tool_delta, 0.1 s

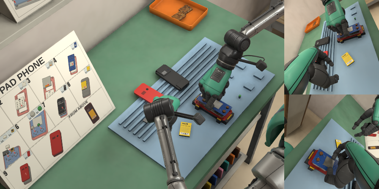R 225 1137 882, 0 100 0, -64 0 -77, 13, tips 17 27 107, 18 66 108, 6 45 62, -11 43 56, -22 42 50. L 77 1090 773, 0 100 1, -26 0 -97, 15, tips 16 -25 124, 15 -68 126, 6 -43 74, -10 -40 66, -21 -39 60. Base. Camera 1180, -1 78 63, 100 1 0

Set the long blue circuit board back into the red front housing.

R499500504500500500487t500504497i501494497m500500500r500500500l500500500 L500500500t501500500i500500499m500500501r500500500l500500500 B500500500
